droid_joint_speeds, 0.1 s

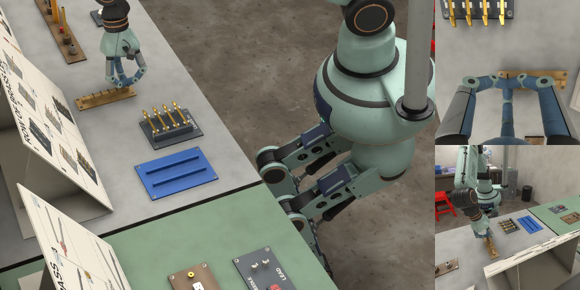R joints 6 37 77 18 62 -1, 548 -2 833, -7 26 -96, 96 -24 -14, 0, tips 0 -6 133, 6 3 133, -6 4 133. Torso joints 174. Camera 615 1378 2005, -15 -69 -71, -98 18 4

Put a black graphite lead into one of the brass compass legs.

[-0.44, -0.24, 0.43, -0.73, -0.45, 0.83, 1.00, 0.000, 0.000, 0.000, 0.000, 0.000, 0.000, 0.000, 0.000, 0.000, 0.000]
